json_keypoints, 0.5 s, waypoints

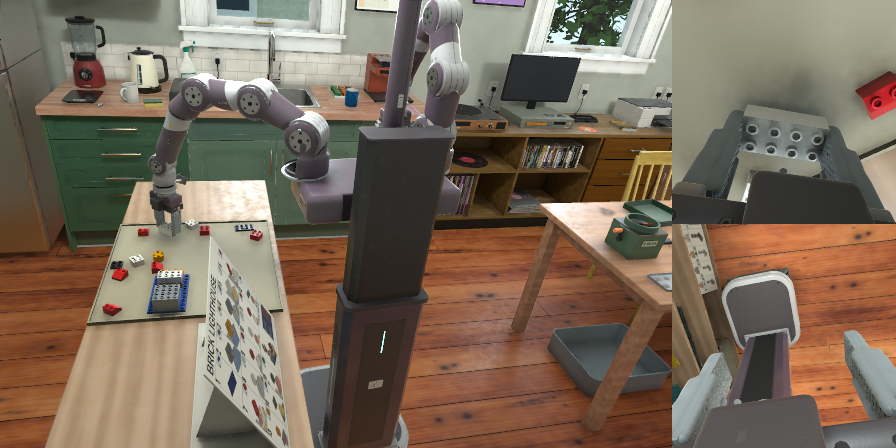R 305 -171 303, 0 0 -100, 0 -100 0, 94. L 296 573 46, 1 1 -100, 74 68 1, 62. Base. Camera -1124 496 866, 82 -28 -50, -28 -96 8
{"right": {"points": [305.1, -171.2, 422.8, 304.8, -114.4, 302.7, 304.8, -228.4, 302.8]}, "left": {"points": [295.7, 572.2, 166.3, 326.6, 601.2, 46.7, 266.1, 545.4, 45.9]}, "base": [0.0, 0.0, 0.000]}

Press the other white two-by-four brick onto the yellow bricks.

{"right": {"points": [303.3, -171.5, 423.2, 303.2, -114.7, 303.1, 303.2, -228.7, 303.3]}, "left": {"points": [110.6, 566.4, 216.5, 118.6, 602.7, 96.8, 102.0, 532.2, 96.2]}, "base": [0.1, 0.0, -0.001]}
